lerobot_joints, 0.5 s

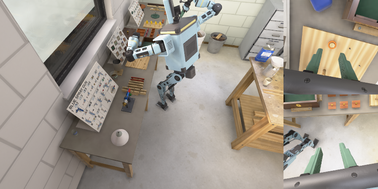R joints 78 125 -30 131 131 -80 158, 268 -416 1162, 26 21 -94, 65 -76 1, 40. L joints 84 44 -67 115 72 -100 5, 441 204 895, 0 1 -100, -86 -51 0, 39. Torso joints 439. Base. Camera -654 1340 2079, 40 -45 -79, -74 -67 1
{"right_j1.pos": 78.1, "right_j2.pos": 125.4, "right_j3.pos": -30.1, "right_j4.pos": 131.1, "right_j5.pos": 131.2, "right_j6.pos": -79.8, "right_j7.pos": 158.2, "right_grip.pos": 37, "left_j1.pos": 84.0, "left_j2.pos": 44.4, "left_j3.pos": -67.1, "left_j4.pos": 114.6, "left_j5.pos": 72.0, "left_j6.pos": -100.1, "left_j7.pos": 5.2, "left_grip.pos": 36, "t1.pos": 438.8, "forward.pos": 0.0, "left.pos": 0.0, "turn_left.pos": 0.0}

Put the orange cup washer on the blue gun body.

{"right_j1.pos": 78.1, "right_j2.pos": 125.4, "right_j3.pos": -30.1, "right_j4.pos": 131.1, "right_j5.pos": 131.2, "right_j6.pos": -79.8, "right_j7.pos": 158.2, "right_grip.pos": 37, "left_j1.pos": 82.0, "left_j2.pos": 44.6, "left_j3.pos": -68.6, "left_j4.pos": 113.9, "left_j5.pos": 69.5, "left_j6.pos": -97.6, "left_j7.pos": 1.0, "left_grip.pos": 36, "t1.pos": 438.8, "forward.pos": -0.3, "left.pos": 0.0, "turn_left.pos": 0.0}
